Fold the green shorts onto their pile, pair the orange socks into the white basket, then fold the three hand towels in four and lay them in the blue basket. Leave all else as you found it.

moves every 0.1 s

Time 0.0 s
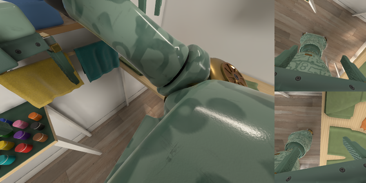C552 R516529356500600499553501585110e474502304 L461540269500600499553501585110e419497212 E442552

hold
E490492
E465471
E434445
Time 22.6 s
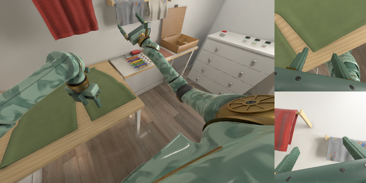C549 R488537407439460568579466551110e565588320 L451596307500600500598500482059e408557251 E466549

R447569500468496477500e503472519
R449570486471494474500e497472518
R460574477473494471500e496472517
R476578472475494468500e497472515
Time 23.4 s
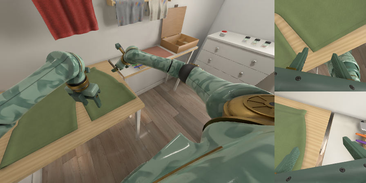C549 R470598392449567554554475581110e563566332 L451596307500600500598500482059e408557251 E466549

R524508499480526498500e494476508
R521501502484527500500e494480506
R520498503487527501500e494483505
R520496503490526501500e495484504
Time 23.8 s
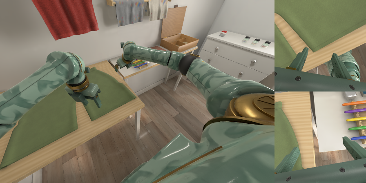C549 R479601392469580551579491561110e561558335 L451596307500600500598500482059e408557251 E466549

R521494503492525501500e497486503 L500499499
R520493503493524501500e497486503
R519494503495523501500e497486503
R518493503497521501500e498487502
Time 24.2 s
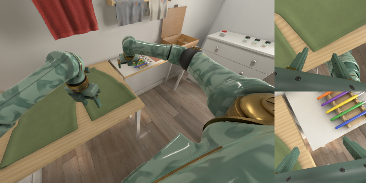C549 R488598394488586550597499525110e560551336 L451596307500600500598500482059e408557251 E466549

R518492503498519501500e499489501
R516492502499517500500e498490501
R514493502499515500500e498491501
R512494502499514500500e499492500
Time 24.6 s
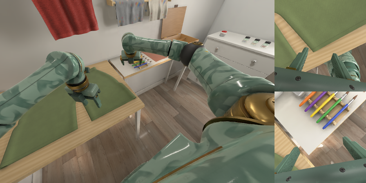C549 R495595395501587549600499499110e560547337 L451596307500600500598500482059e408557251 E466549

R511494501500512501500e498493501
R509495500501509500500e500495500
R507496501501506500500e501496500
R504497500500504500500
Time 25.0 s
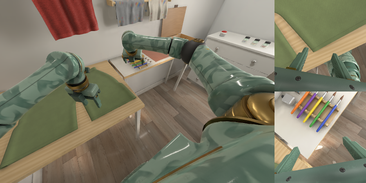C549 R499594396508587549599500484110e559545337 L451596307500600500598500482059e408558251 E466549

R503498500500503500500
hold
R500499499500500500500
R500499499
hold
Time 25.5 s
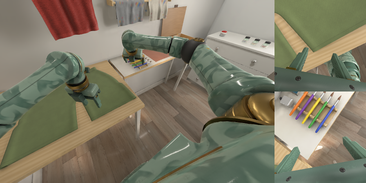C549 R500593396509587549598500482110e559544337 L451596307500600500598500482059e408557251 E466549

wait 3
R501499499
hold
hold
R500499500500500500492 L501500500
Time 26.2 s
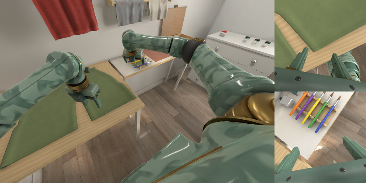C549 R500593396509587549598500482108e560544337 L451596307500600500598500482059e408557251 E466549

R504502504 L504502505501500499500
R509505510501501500483 L508505512502501499500e511511505
R515510517501502500500 L513508519504502499500e518515508
R519513521502502500483 L517510525506502499500e522516509
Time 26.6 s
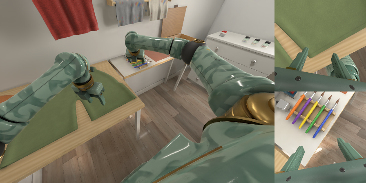C549 R505597401510586549598500480071e560546337 L455599313502600504598499480059e413561253 E466549

R521515523502502500500 L518511527507502499500e525516510
R521514523502502499492 L517511527507502499500
R517511518 L514509522506502499500
R511507512501501500500 L510506515505501500500
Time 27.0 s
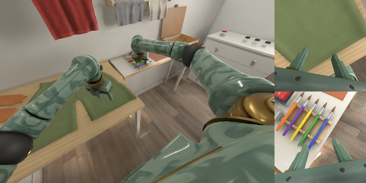C549 R513602410512585551597499478060e561549336 L461603324503599513597500477059e423567257 E466549

R506503506501501500500 L505502507503501500500
L502500502
hold
hold
hold
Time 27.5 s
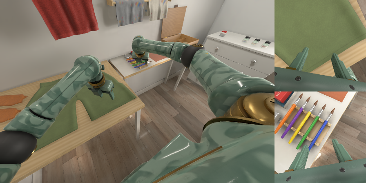C549 R514603411513585551597500477060e561549336 L462604325504599514597500477059e425567257 E466549

B501500505
B504500515
B507501527
B509501538
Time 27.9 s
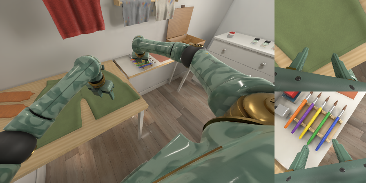C549 R513603411512585551597500477060e563549335 L462604325503599514597500477059e426567258 E466549

B511501548
B513501556
B515502563
B516502570
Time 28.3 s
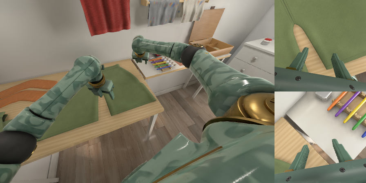C549 R513603411512585551597500477060e565549334 L462604325503599514597500477059e426567259 E466549

B517502574
B518502578
B519502578
B519502578
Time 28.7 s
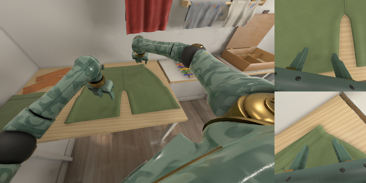C549 R514603411513585551597500477060e566549334 L462604325504599514597500477059e427567259 E466549

B518503577
B517503572
B516502568
B514501560
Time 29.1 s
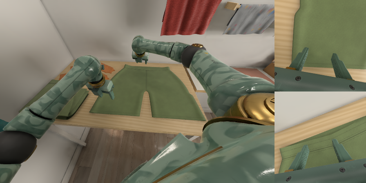C549 R514603411513585551597499477060e565549335 L462604325504599514597500477059e427567259 E466549

B512501552
B510501544
B508501533
B506501523
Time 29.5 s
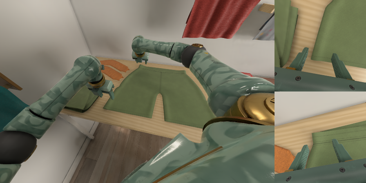C549 R514603411513585551597499477060e561549336 L462604325504599514597500477059e425567257 E466549

B503500512
hold
hold
hold
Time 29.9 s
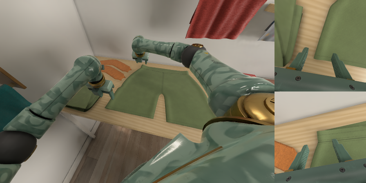C549 R513603411513585552597500477060e561549337 L462604325504599514597500477059e424567257 E466549

hold
hold
hold
R501500502499500500500 L501501498
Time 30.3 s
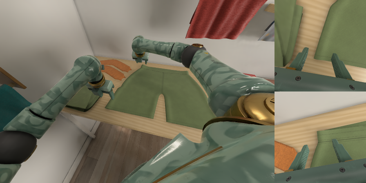C549 R514603411513585551597500477060e561549336 L462604325504599514597500477059e425567257 E466549

R502502505499501500497 L501503497499500500497
R503504507498501501500 L501506495
R504505509497501501496 L502508494498500501494
R505507510496502501500 L502510494
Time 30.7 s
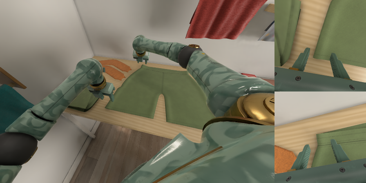C549 R515605415513587548597500475053e558550337 L463607323503599512597500477052e425569257 E466549

R505510510495502502500 L502511495498500501500
R504511508495502502500 L501513496
R502512504496502501500 L501513497498500500500
R501513501 L500513498
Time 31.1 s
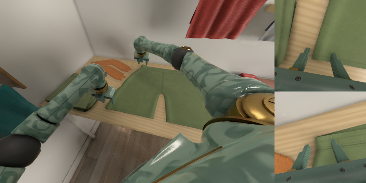C549 R516611418512590541596500472053e551552336 L463613322502600509597500477052e426571256 E466549

R500514500500500500497 L500513500500500500497
R500513500 L501512500501500500497
R500512499500500500500 L500510499
R500509499 L500507499
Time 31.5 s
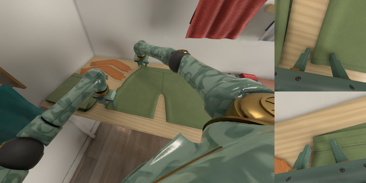C549 R516617418512590541596500472050e549555336 L463618322502599510597500477049e426574255 E466549

R500506499 L500504499
L500502499
R500501500
hold
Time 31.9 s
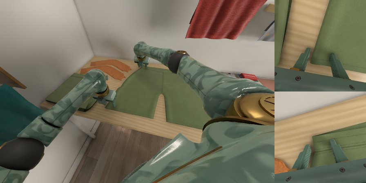C549 R516618418512590541596500472050e548555335 L463618322503599510597500477049e426575255 E466549

hold
R500500500
R500501500
R500503499
hold
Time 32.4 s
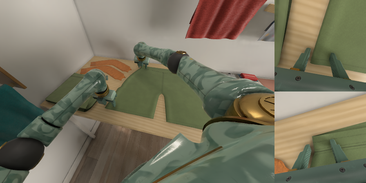C549 R516618418512590541596500472050e547556336 L463618322503599510597500477049e426575255 E466549

R500503500
hold
hold
hold
R500502500500500501492 L500502500499500501493
